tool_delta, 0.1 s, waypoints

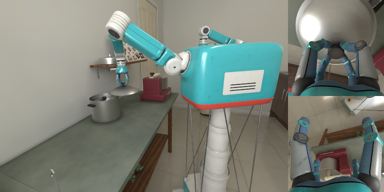R 461 84 1178, 0 100 0, -99 0 -13, 126, tips 0 -73 123, 72 0 123, 0 72 123, -72 0 123. L -155 203 982, 1 100 0, -71 1 71, 28, tips 0 20 121, 20 0 122, 0 -22 122, -22 0 122. Base. Camera 467, -1 29 96, 100 5 0

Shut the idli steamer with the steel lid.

R500499499500500500500 L557571509500500500485t500474484i462500471m500539471r538500472 B500500501
